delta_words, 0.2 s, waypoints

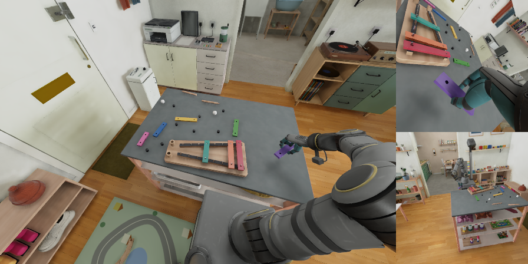R 388 526 301, 1 100 -1, -52 1 86, 13, tips 12 22 105, 13 57 105, 5 38 53. Base. Head 15 52. Camera 664, -1 79 61, 100 1 0

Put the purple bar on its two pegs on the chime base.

R left 113 down 7 away 14 ccw 14 close 13t501515495i502486496m500499501 B501500500 E499500
